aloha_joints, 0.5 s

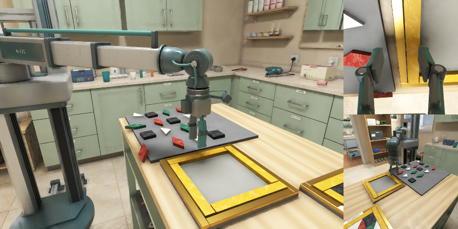R joints -47 87 158 187 0 -87 -41, 596 590 66, 0 0 -100, 100 -4 0, 49. Torso joints 671. Base. Camera 1094 316 346, -88 34 -33, 37 93 -3
[-0.824, 1.512, 0.158, 0.187, 0.001, -1.512, -0.710, 0.51, 0.671, 0.000, 0.000, 0.000]

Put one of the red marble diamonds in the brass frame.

[-0.993, 1.532, 0.132, 0.161, -0.003, -1.530, -0.215, 0.52, 0.671, 0.000, 0.000, 0.000]
